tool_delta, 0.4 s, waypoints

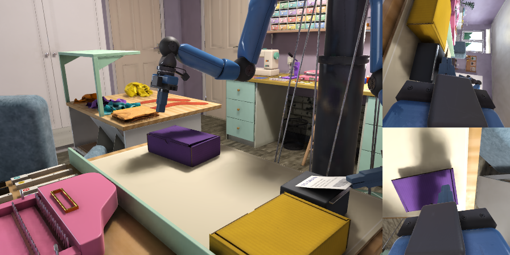R -120 255 1093, -19 97 -18, -72 -1 69, 0. L 333 305 583, -98 22 3, -20 -95 22, 0. Base. Camera 423, -1 29 96, 100 3 0

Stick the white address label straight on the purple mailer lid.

R499501500500500500501 L495572518511501511499 B500500500
